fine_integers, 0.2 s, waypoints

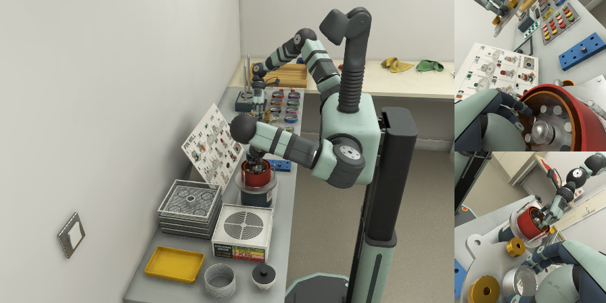R 390 -445 271, 0 0 -100, -1 100 0, 35, tips 13 15 104, 20 62 105, 5 63 105, -9 36 47. L 370 -142 187, 0 1 -100, -49 87 1, 41, tips 13 -3 104, 13 -76 105, 5 -37 62, -8 -34 56. Base. Camera 187 1135 1118, 19 -81 -55, -98 -19 -5
38979,-44495,27141,-189,31400,63,3472,1322,1522,10449,2023,6210,10539,468,6298,10510,-910,3613,4673,37009,-14236,18704,-7950,30353,157,4078,1305,-269,10447,1279,-7559,10516,540,-3657,6244,-831,-3379,5552,0,0,0

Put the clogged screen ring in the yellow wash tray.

38953,-44467,27290,-190,31399,39,1976,1645,4627,9443,1837,4644,10140,453,4817,10011,-913,3616,4666,36995,-14160,18720,-7949,30347,156,4393,1305,31,10447,1279,-7859,10516,540,-3654,6171,-831,-3382,5582,6,-8,-1
